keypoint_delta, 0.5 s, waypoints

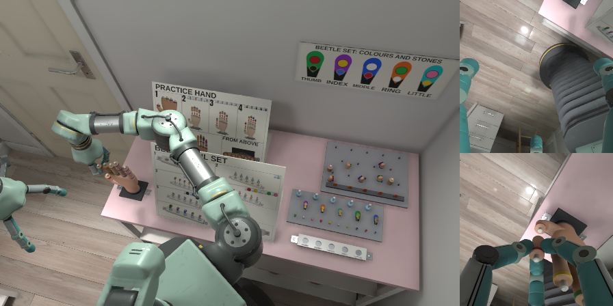R -523 987 527, -7 100 -3, 97 6 -25, 11, tips 0 -12 146, 12 7 146, -12 7 146. L -541 751 277, 0 100 0, 73 0 68, 142, tips 0 82 147, 71 -41 147, -71 -41 147. Base. Camera 1149, -7 87 49, 100 8 0

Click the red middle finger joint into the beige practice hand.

R501511500490498503508500498t500523486i467483473m531484476 L499500500501501501501501501 B500500500
